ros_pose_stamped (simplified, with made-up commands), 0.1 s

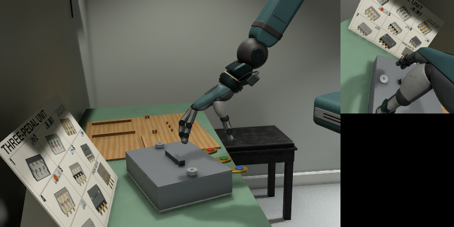R 122 514 945, -16 7 -98, 38 92 1, 96, tips 15 -11 123, 24 102 125, 7 105 126. Base. Camera -713 863 1261, 92 -28 -27, -30 -95 -4
pose: {position: {x: 0.1216, y: 0.5141, z: 0.9449}, orientation: {x: -0.193, y: -0.977, z: -0.021, w: 0.085}}
gripper: {position: 0.0960}
thumb: {thumb_x: 0.0147, thumb_y: -0.0111, thumb_z: 0.1232}
index: {index_x: 0.0237, index_y: 0.1021, index_z: 0.1254}
middle: {middle_x: 0.0067, middle_y: 0.1054, middle_z: 0.1258}
base: {forward: 0.0000, left: 0.0000, turn_left: 0.000}

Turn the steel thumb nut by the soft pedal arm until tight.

pose: {position: {x: 0.1176, y: 0.4845, z: 0.9746}, orientation: {x: -0.133, y: -0.990, z: -0.005, w: 0.041}}
thumb: {thumb_x: 0.0147, thumb_y: -0.0123, thumb_z: 0.1228}
index: {index_x: 0.0238, index_y: 0.1057, index_z: 0.1242}
middle: {middle_x: 0.0068, middle_y: 0.1062, middle_z: 0.1257}
